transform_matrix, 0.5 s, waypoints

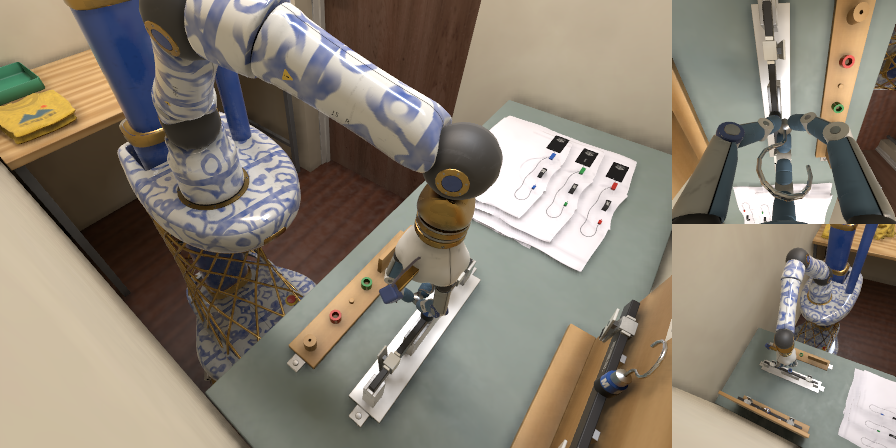R 580 68 134, 0 -1 -100, -90 43 0, 10, tips 0 -12 146, 12 7 146, -12 7 146. Base. Camera 710 -205 613, -50 44 -75, 68 74 -2
matrix: -0.426 -0.905 -0.003 0.580 -0.905 0.426 -0.013 0.068 0.013 -0.003 -1.000 0.134; gripper: 0.010; thumb: 0.000 -0.012 0.146; index: 0.012 0.007 0.146; middle: -0.012 0.007 0.146
base: 0.000 0.000 0.000

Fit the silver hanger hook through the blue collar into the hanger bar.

matrix: 0.021 -1.000 0.000 0.596 -1.000 -0.021 -0.009 0.089 0.009 0.000 -1.000 0.125; gripper: 0.000; thumb: 0.000 0.000 0.139; index: -0.003 -0.002 0.136; middle: 0.004 -0.002 0.136
